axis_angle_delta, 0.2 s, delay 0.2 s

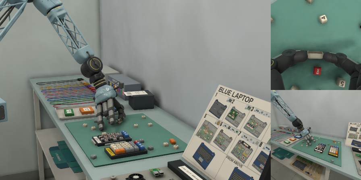R 647 -179 18, 22 -48 -85, -83 -55 10, 31, tips 0 -29 158, 30 118 163, 0 25 160, -30 116 164. Camera -206 -1581 561, 54 81 -24, 83 -56 -1

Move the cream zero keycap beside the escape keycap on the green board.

position: 0.1 0.1 1.0; rotation: 0.73 0.67 -0.11 7.1; gripper: 1.6; thumb: 0.0 0.2 -0.1; index: 0.0 -0.1 0.1; middle: 0.0 -0.3 -0.1; ring: 0.0 -0.5 0.3
